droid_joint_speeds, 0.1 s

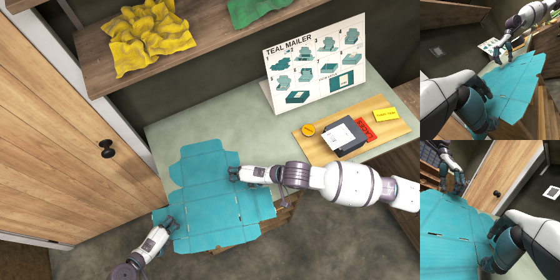R joints 70 35 -66 107 47 -39 12, 697 83 36, 22 29 -93, 53 77 36, 50, tips 21 22 153, 30 93 155, 6 93 154. L joints 20 86 -23 111 133 -21 -67, 589 406 37, 25 -24 -94, -65 67 -35, 49, tips 21 -23 153, 30 -93 155, 6 -93 154. Torso joints 485. Base. Camera 335 148 1200, 44 0 -90, -29 -95 -15

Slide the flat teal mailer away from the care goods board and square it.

[-0.08, -0.07, 0.07, 0.29, -0.42, -0.34, 0.27, 0.64, 0.002, 0.020, 0.000, 0.000, 0.000, 0.000, 0.005, 0.019, 0.000, -0.04, -0.13, 0.27, -0.20, 0.18, -0.41, -0.20, 0.70, 0.000, 0.000, 0.000, 0.000, 0.000, 0.000, 0.000, 0.000, 0.000, 0.001, 0.000, 0.000, 0.00]
